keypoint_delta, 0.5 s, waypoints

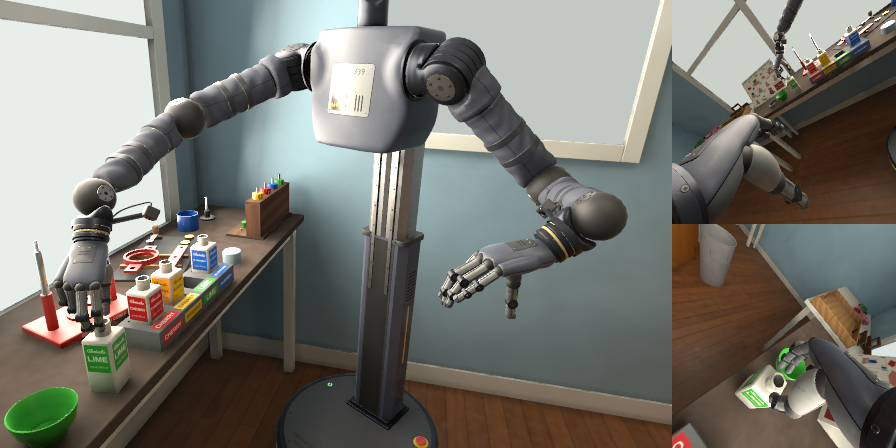R -411 433 675, 0 100 0, 18 0 -98, 38, tips 16 20 124, 24 73 126, 6 73 125, -10 40 66, -22 39 60. L 247 347 619, -26 96 -1, 96 26 2, 96, tips 15 12 123, 21 -106 124, 4 -106 125, -13 -107 122, -28 -104 102. Base. Camera 1362, 1 33 94, 100 -4 0

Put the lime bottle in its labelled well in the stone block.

R500512499501500496498500504t499501501i500499501m500499500r500500500l500500500 L500500500 B500500500
